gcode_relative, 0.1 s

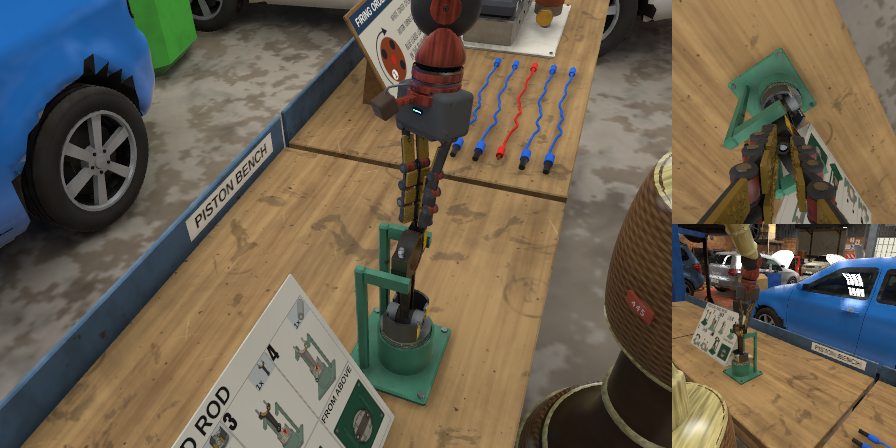R 568 -100 295, 14 15 -98, -31 95 10, 12. Base. Camera 845 473 814, -20 -73 -65, -95 30 -5

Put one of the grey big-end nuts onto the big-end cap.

G91 G1 X0.0 Y0.0 Z0.0 A0.6 B0.6 C-4.0 S27.0
